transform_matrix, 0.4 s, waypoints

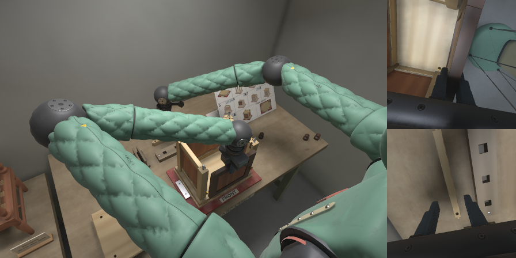R 901 39 112, 0 0 -100, -100 1 0, 46. L 466 -25 231, 0 0 -100, -100 -1 0, 16. Base. Camera 128 362 998, 57 -36 -74, -53 -85 1
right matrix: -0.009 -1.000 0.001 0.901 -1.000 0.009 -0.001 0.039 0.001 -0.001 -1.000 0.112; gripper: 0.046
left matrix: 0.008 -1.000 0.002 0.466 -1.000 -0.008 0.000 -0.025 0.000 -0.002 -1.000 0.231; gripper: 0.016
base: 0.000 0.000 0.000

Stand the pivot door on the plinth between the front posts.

left matrix: 0.008 -1.000 0.001 0.474 -1.000 -0.008 -0.002 -0.025 0.002 -0.001 -1.000 0.231; gripper: 0.000
